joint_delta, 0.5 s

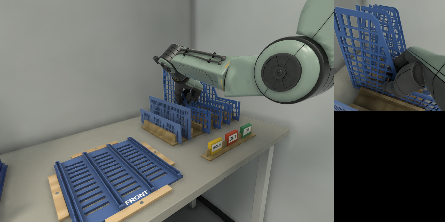R joints 1 23 75 -41 -72 99, 750 -133 107, 47 -3 -88, 4 -100 5, 0, tips 20 47 148, 31 65 150, 9 66 150, -13 48 76. Torso joints 675. Camera 134 346 325, 80 -52 -31, -56 -83 -5

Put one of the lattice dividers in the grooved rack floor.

R500506553510456461500t501511497i499495498m500496498r500501495
